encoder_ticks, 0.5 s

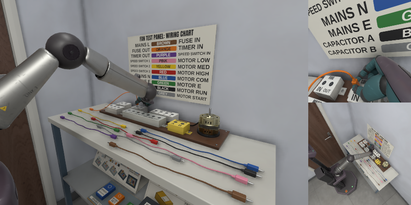R joints 15 51 7 67 74 48 -41, 753 66 74, 4 82 -57, 100 -1 6, 0, tips 17 35 124, 17 56 126, 7 45 63, -10 43 56, -22 42 51. Torso joints 535. Base. Camera 107 -543 302, 77 59 -25, 60 -80 0
2216,2623,2124,2807,2893,2592,1585,0,17,35,124,17,56,126,7,45,63,-10,43,56,-22,42,51,535,0,0,2048

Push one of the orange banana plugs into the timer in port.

2217,2629,2126,2809,2895,2589,1577,0,19,64,110,22,28,110,7,45,63,-10,43,56,-22,42,51,535,0,0,2048
